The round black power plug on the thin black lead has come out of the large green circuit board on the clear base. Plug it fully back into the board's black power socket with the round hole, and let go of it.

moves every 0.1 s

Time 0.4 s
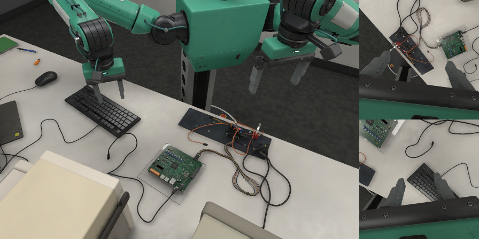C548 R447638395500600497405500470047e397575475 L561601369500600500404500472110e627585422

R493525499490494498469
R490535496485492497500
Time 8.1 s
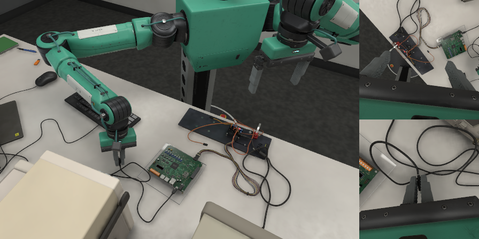C548 R450685365492597476407485468008e393624442 L561601369500600500404500472110e627585422

R534487475499527513500e540533430
R537492476499525513500e548529432
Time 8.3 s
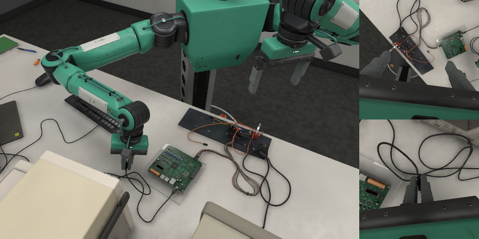C548 R457682359478595479404475488008e401631427 L561601369500600500404500472110e627585422

R540497478499523513500e554526437
R542503480499521511500e555513444
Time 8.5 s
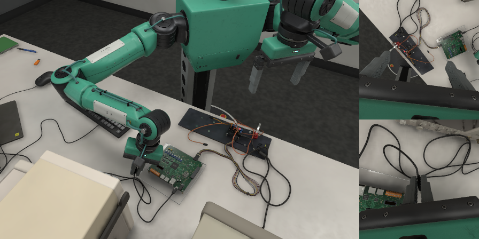C548 R467681352462592485407464510008e412637413 L561601369500600500404500472110e627585422

R541506481499519510500e553497451
R539507484499517509500e552491458
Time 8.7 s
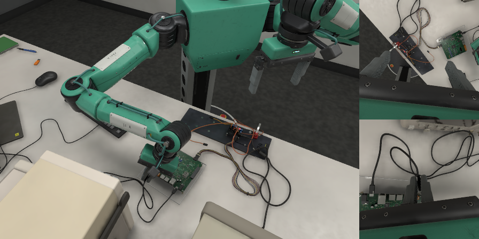C548 R476683347454588491413457524008e423637402 L561601369500600500404500472110e627585422

R537510486499515508500e550490465
R535512488499513506500e547490471
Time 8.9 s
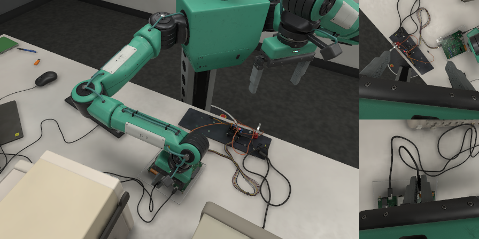C548 R484685344447585497420451534008e434634394 L561601369500600500404500472110e627585422

R530511490499511505500e541493478
R525509493499508504500e536496483
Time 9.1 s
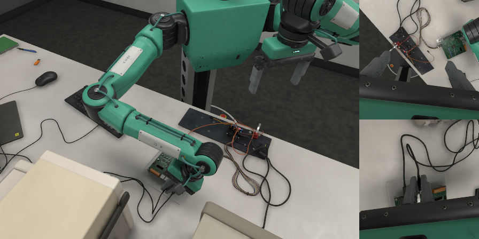C548 R491688341443582501425448541008e443632389 L561601369500600500404500472110e627585422

R518506496500505502500e525496489
R511503498500503501500e517497493
